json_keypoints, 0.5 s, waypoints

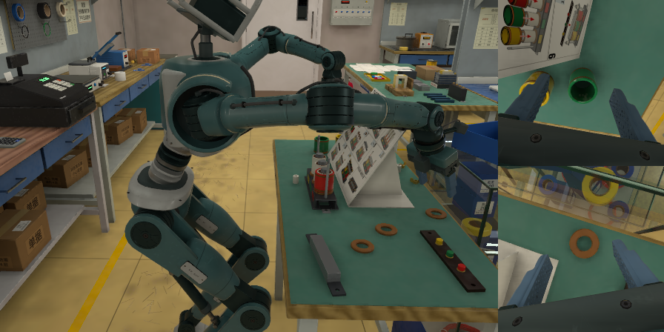R 620 -195 88, 36 21 -91, 49 -87 -1, 74. L 418 248 123, -1 0 -100, -100 1 1, 74. Base. Camera 158 -1161 525, -1 93 -37, 100 1 0
{"right": {"points": [577.0, -220.5, 197.2, 597.4, -154.2, 88.6, 643.4, -235.9, 87.9]}, "left": {"points": [418.8, 248.4, 243.2, 371.2, 249.1, 123.5, 464.8, 247.8, 122.9]}, "base": [0.0, 0.0, 0.000]}

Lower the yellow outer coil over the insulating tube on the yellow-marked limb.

{"right": {"points": [577.0, -220.5, 197.4, 597.5, -154.3, 88.9, 643.5, -236.0, 88.2]}, "left": {"points": [489.9, 324.1, 226.6, 442.3, 325.5, 106.9, 536.0, 324.3, 106.3]}}
